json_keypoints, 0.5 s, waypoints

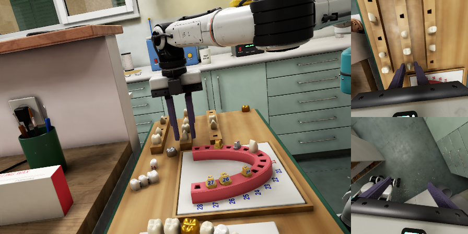R 407 -374 261, 0 0 -100, 0 -100 0, 128. L 381 514 54, -1 0 -100, -73 -68 0, 32. Base. Camera -113 957 322, 72 -62 -31, -68 -72 -16
{"right": {"points": [406.9, -374.5, 381.4, 406.9, -300.5, 261.4, 406.9, -448.5, 261.4]}, "left": {"points": [381.6, 514.3, 173.6, 361.7, 496.5, 53.7, 400.2, 532.0, 53.5]}, "base": [0.0, 0.0, 0.000]}

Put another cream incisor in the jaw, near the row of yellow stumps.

{"right": {"points": [406.8, -374.6, 381.4, 406.9, -300.5, 261.4, 406.9, -448.5, 261.4]}, "left": {"points": [381.6, 514.3, 173.6, 371.0, 504.9, 53.6, 391.1, 523.6, 53.5]}}
